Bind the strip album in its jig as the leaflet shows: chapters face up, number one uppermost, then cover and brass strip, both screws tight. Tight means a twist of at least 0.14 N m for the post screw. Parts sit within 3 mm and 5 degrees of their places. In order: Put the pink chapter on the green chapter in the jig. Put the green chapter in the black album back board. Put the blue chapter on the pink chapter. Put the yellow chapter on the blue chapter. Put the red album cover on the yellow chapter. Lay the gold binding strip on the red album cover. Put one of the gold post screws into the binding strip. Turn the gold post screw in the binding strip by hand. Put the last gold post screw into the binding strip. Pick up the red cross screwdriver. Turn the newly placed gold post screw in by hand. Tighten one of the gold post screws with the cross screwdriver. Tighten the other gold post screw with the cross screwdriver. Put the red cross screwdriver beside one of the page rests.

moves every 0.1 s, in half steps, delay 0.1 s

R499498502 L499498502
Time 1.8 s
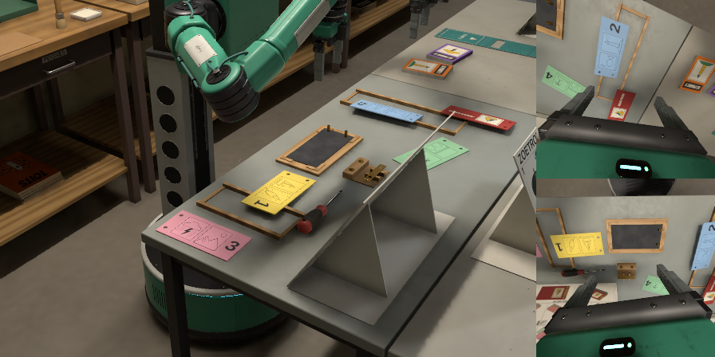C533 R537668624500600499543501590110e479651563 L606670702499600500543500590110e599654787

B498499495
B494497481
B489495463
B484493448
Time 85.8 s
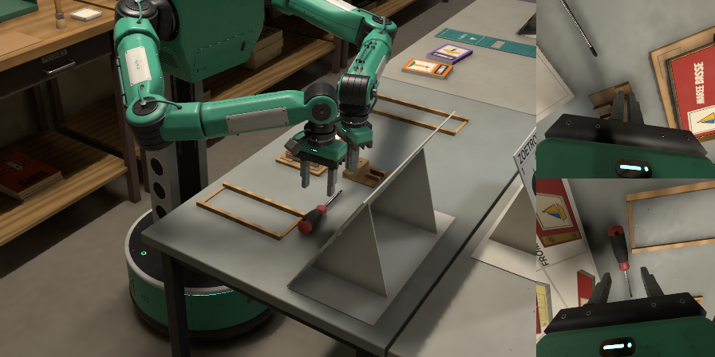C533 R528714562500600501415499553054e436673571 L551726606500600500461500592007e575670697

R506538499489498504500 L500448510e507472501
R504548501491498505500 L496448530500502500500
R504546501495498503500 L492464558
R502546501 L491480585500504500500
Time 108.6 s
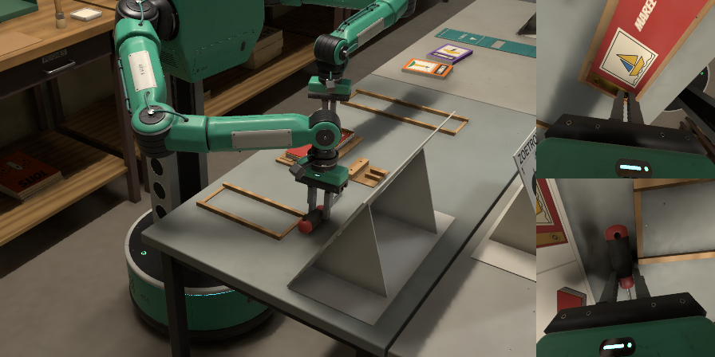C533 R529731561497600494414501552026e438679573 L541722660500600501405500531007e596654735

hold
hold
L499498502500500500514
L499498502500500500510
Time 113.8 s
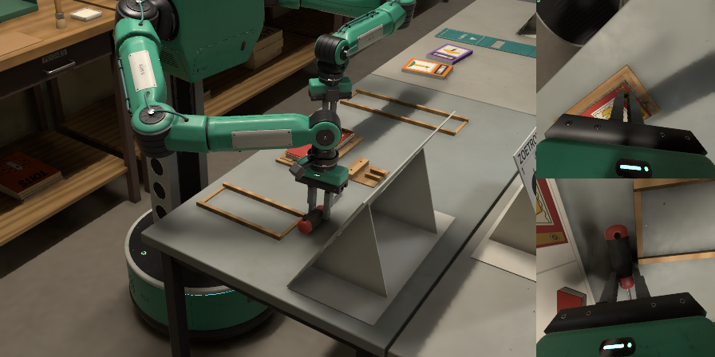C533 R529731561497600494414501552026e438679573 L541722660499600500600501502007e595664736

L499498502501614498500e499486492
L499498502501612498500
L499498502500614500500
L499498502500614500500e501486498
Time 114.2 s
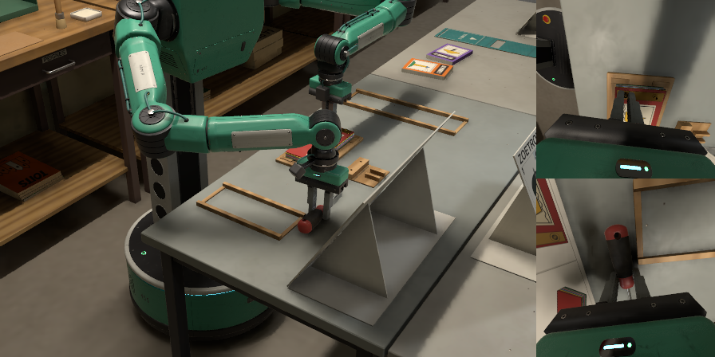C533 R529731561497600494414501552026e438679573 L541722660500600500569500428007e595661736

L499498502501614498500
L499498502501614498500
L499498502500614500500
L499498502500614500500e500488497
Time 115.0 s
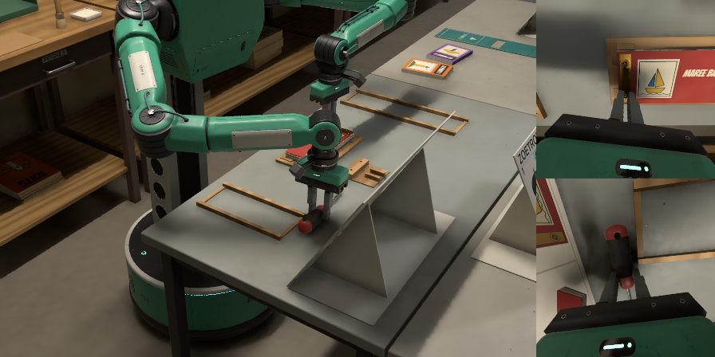C533 R529731561497600494414501552026e438679573 L541722660500600501421501438007e595656735

L499498502500614500500
L499498502501612498500
L499498502501606498500
L499498502500568500500
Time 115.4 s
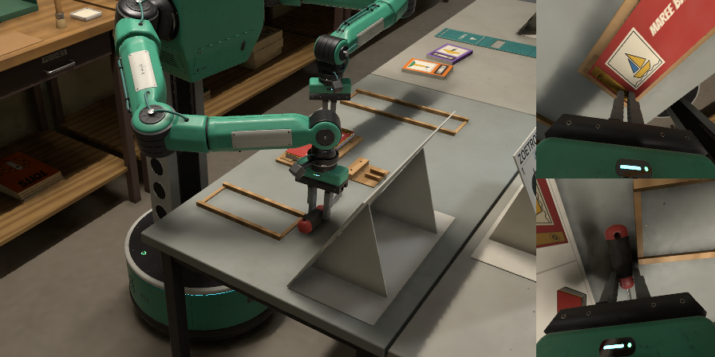C533 R529731561497600494414501552026e438679573 L541722660500600500401500516007e596654735

L499498502500526500500
hold
hold
L499498502500500500515
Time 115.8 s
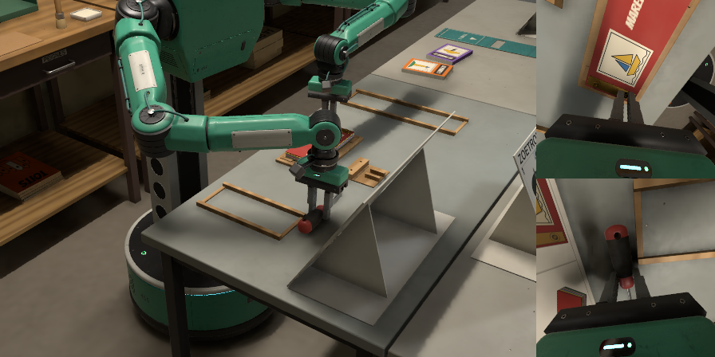C533 R529731561497600494414501552026e438679573 L541722660500600500407500536007e596654735

L499498502500500500511
hold
hold
R499494502 L499494502
R497470503 L499472502500498500500
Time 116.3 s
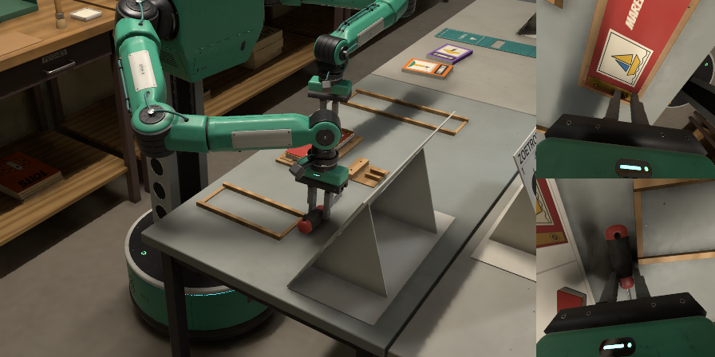C533 R529731561497600494414501552026e438679573 L541722660500600500407500536018e596654735

R498444506500498500500 L503446503501492506540
R502438514497488500500e507486498 L509430502503472518540e506474525
R503450525495474503500e513480497 L514426501506450533529e509482540
R507462539491458505500 L518424499506438541500e509492556
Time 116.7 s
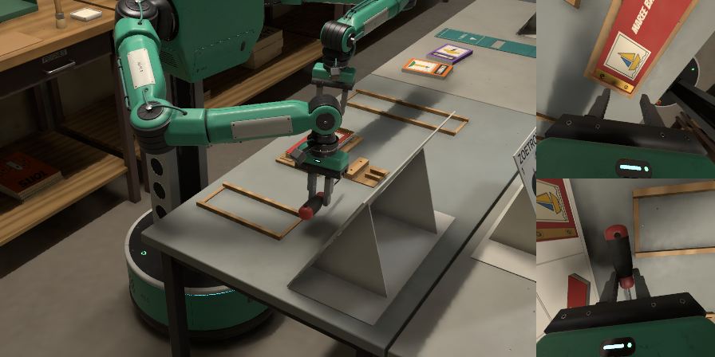C533 R529721563497600493411501546026e438676572 L542711660491600501403491522062e596650737

R508470547486444504500 L522422498502436542500e508500560
R509478556485438503500 L522422495495438542500e508506570
R509478556483436502500e507492501 L522422492489438542500e505506573
R510478557483436499500e504490498 L522422489486438540500e501506578
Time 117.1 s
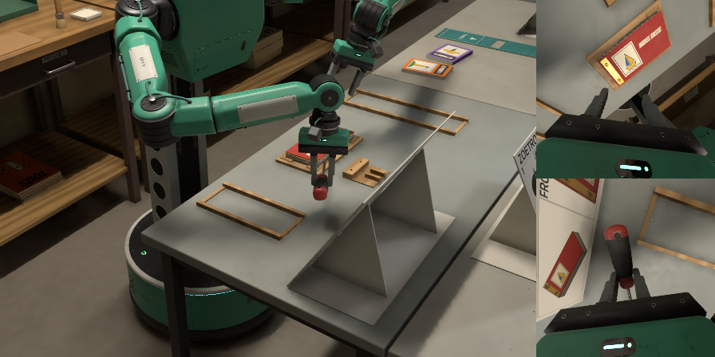C533 R531715573499598482400500507026e439671572 L547694659462592490410461478062e598649750

R510480557484438497500 L523420488481438539500e499508581
R510478557485438496500 L527416486477436535500e495504583
R512480558487438494500 L528424487475442531500e493508576
R514478560486436492500 L516450493482464519500e494506549
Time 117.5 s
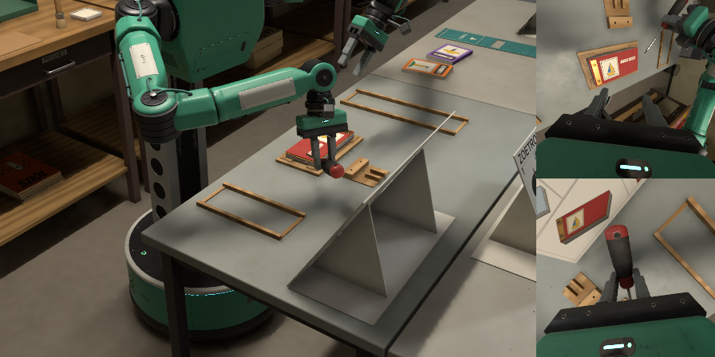C533 R534711585512596473408500462026e439669571 L552677656451576458442435450062e598649768

R514478560488436490500
R514480560489436488500 L497498497499498502500
R514480560490438487500
R514478563491438485500
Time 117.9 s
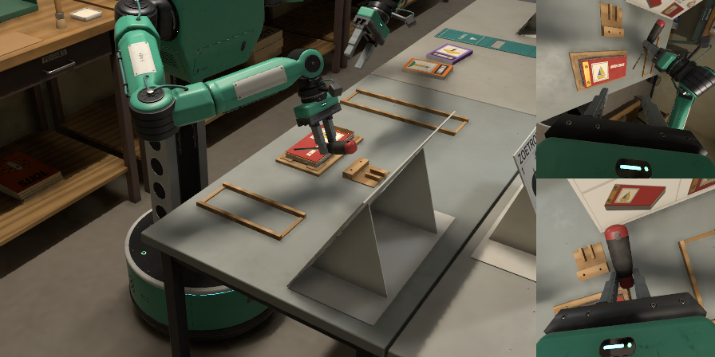C533 R537707598531592475435501424026e438667570 L554673655452571448452429448062e597650774

R513478564493436487500 L497498503
R513478567494436485500
R513478567497436485500e485498496
R510478567500438484500e487498497
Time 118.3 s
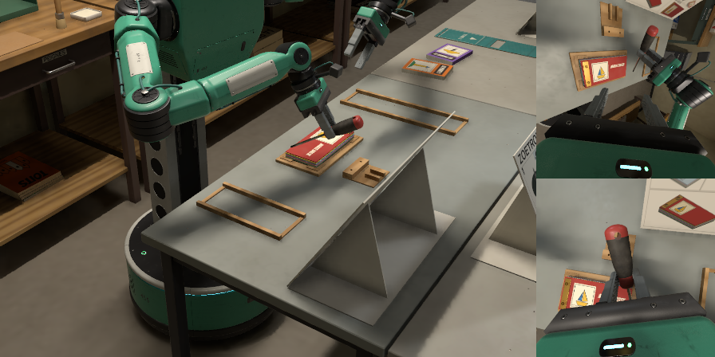C533 R541703611549586489477501403026e435667570 L554673655452571448452429448062e597650774

R510476567501438483500e487502497
R509478569504436483500
R508478570504436483500
R508476570505436484500
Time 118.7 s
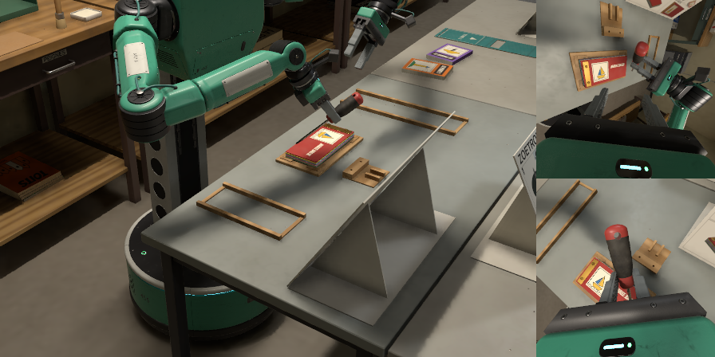C533 R543699626558580515523501403026e433667569 L554673655452571448452429448062e597650774

R506474572507436485500
R505476571508436486500
R501478565510440488500
R499484543509462492500
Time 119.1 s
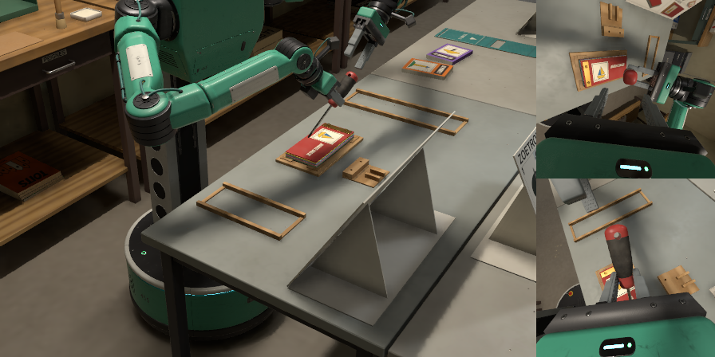C533 R544694641552573545565501424027e436670570 L554673655452571448452429448062e597650774

hold
hold
hold
hold
hold
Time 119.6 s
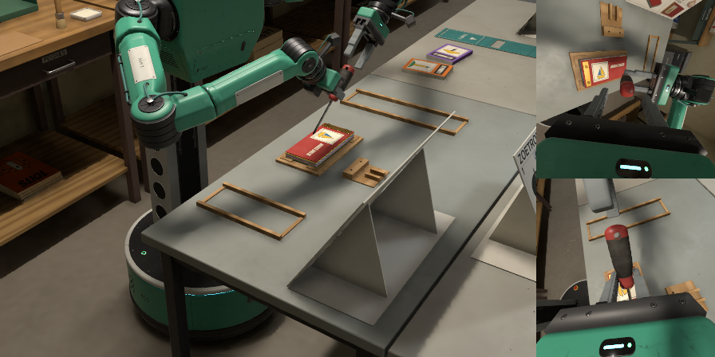C533 R545693644548570552572502431027e438672571 L554673655452571448452429448062e597650774

R497500500 L497498497
hold
R496500499
hold
hold
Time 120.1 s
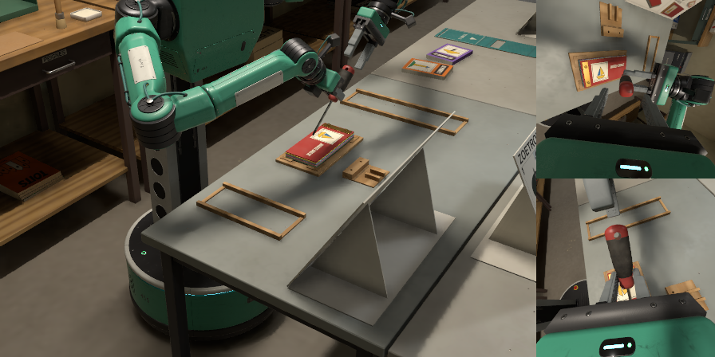C533 R544693644548570552572502431027e438672571 L554673655452571448452429448062e597650774

R499498502 L486516489
L475534477
L468544469
L470540471
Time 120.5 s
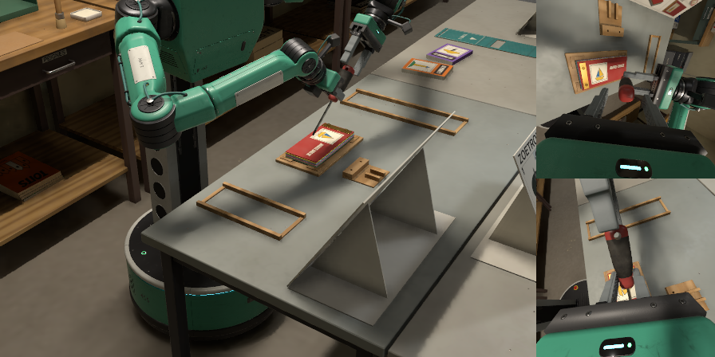C533 R544693644548570552572502431027e438673571 L551678652451571448452429448062e597651771

L475530477
L481522485
hold
L494502498
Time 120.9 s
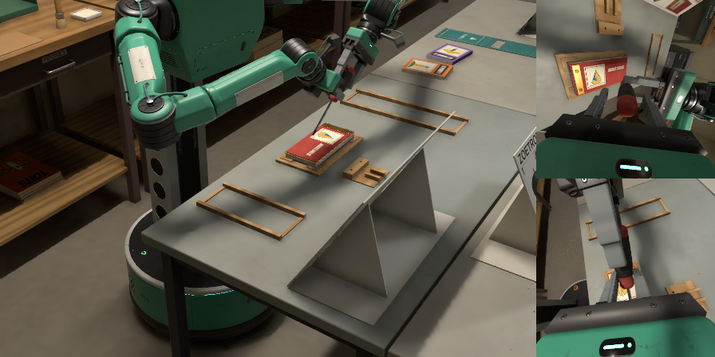C533 R544693644548570552572502431027e438673571 L546685647452571449452429448062e598654765

hold
L499498502500500500460
L499498502500500500460e500496497
L499498502500500500460e499494494
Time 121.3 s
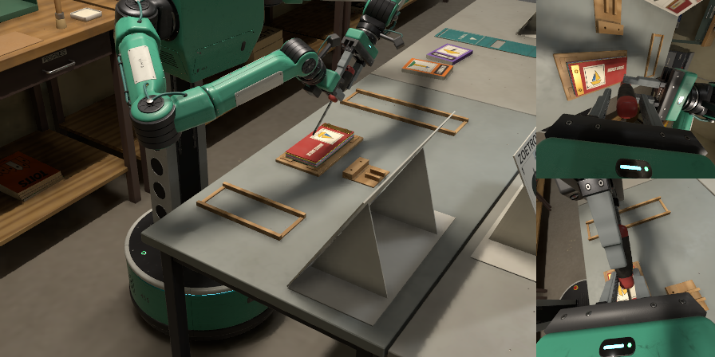C533 R544693644548570552572502431027e438673571 L546685647452571448452429448041e598654765

L499498502500500500469
hold
hold
hold
hold
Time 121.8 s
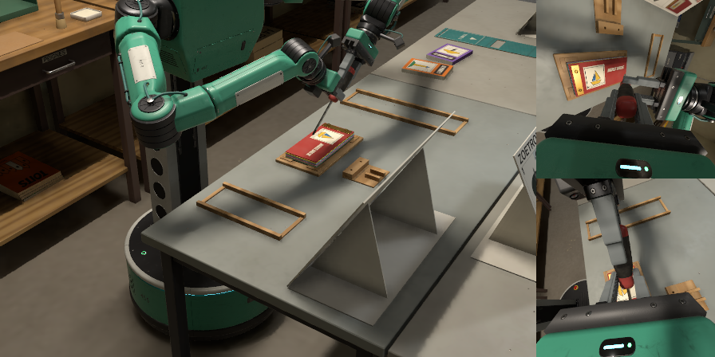C533 R545693644548570552572502431027e438672571 L546684647451571448452429448028e598653765

R497498500498500499528
hold
hold
L497498500
R492490494
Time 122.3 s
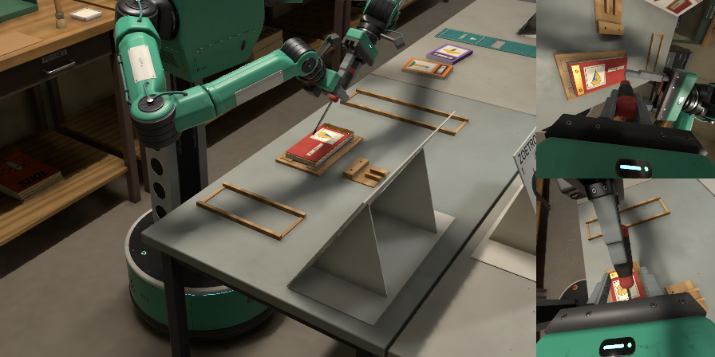C533 R544693644548571552572501431055e438672571 L546685647451571449452429448028e598654765

R481474482
R472460475
R470458471
R477486481500496500500 L500496500503482497500
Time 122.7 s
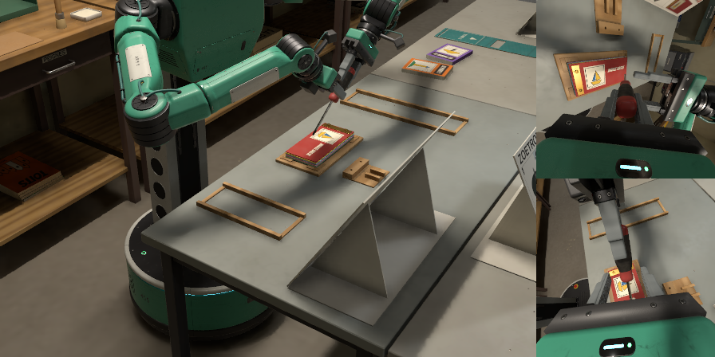C533 R541689640548571552572501431055e434670570 L546685647451571449452429448028e598654765

R487536500500490500500 L507494498507452495500
R494572513500488500500 L511490496509430492500
R498586519498486499500e502542510 L513488497511420493500
R498588519498486499500e504542511 L511488499513418497500
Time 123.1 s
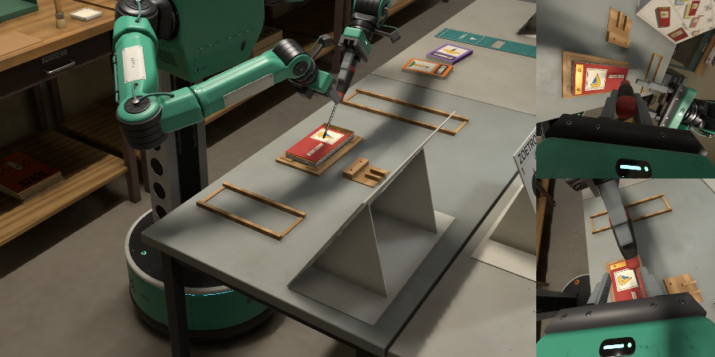C533 R538694639545571554576501435055e431673570 L548684646471575440467434433028e598648766

R502588520500488500500e507544513 L513490503513414500500
R507588523500492500500 L513488506513408503500
R508564522 L512488507515404504500e493452413
R509536520 L510488510515404507500e485452403
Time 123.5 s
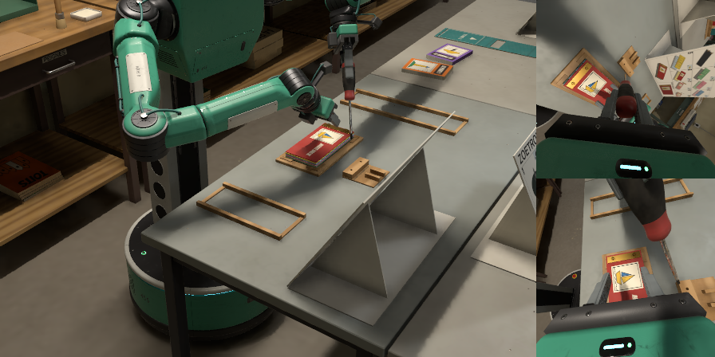C533 R539713644541571558582500442055e432682573 L551683647510581442514442420028e598639756

R509520518 L508488512514406508500e480460404
R509518518 L504490514511406512500e477470410
R507512513 L503492515510404513500e477476420
L502492514509404515500e478482431
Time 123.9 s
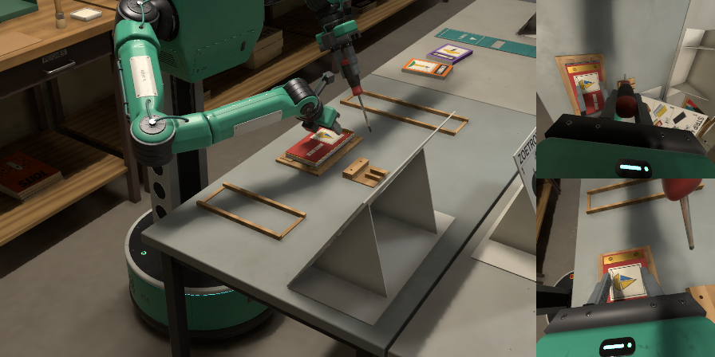C533 R541719647541571558582500442055e435686575 L553680649537587468566451443028e594630737

L499490514506404518500e476462450
L496490512503406518500e472440465
L496488512499406517500e476450478
L494488511495406516500e487480484
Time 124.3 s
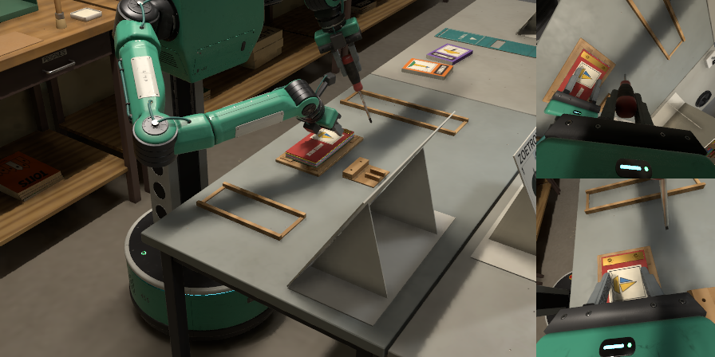C533 R542720648541571558582500442055e436686575 L554679651538593500593462499028e589621726

L494490511493406515500e498498496
L494490508490406515500e503504503
L493490505487406513500e505506509
L495488503487406510500e507506516
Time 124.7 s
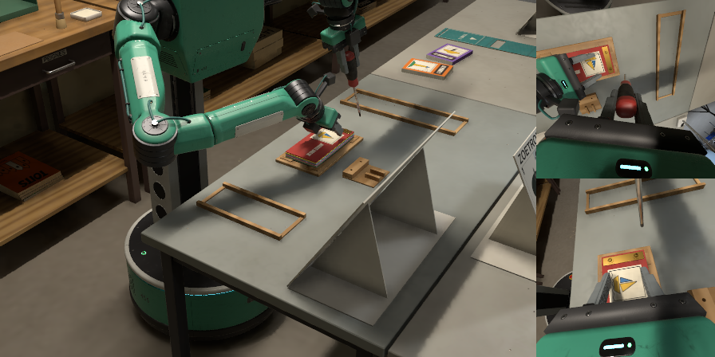C533 R542720648541571558582500442055e436686575 L553677653520596517575474561028e587619725

L495488503485406509500e507500523
L494488501482406506500e507494529
L496490499483406502500e506492531
L497490497483406499500e505490529
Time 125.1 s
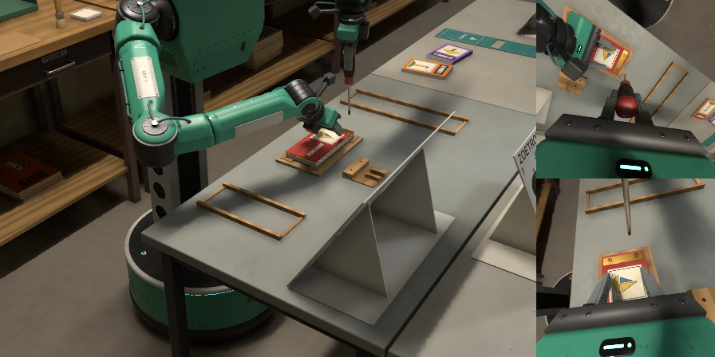C533 R542720648541571558582500442055e436686575 L552675653503599514519485597028e589618730

L498492499484406497500e503488528
L498494499484408495500e500482526
L500502500488430496500
L500510500493460497500
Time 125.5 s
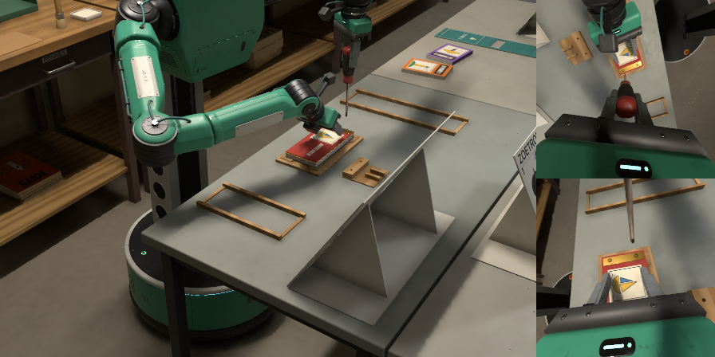C533 R542720648541571558582500442055e436686575 L552674652499600503452497588028e589615736

L500510500497482497500
hold
hold
hold
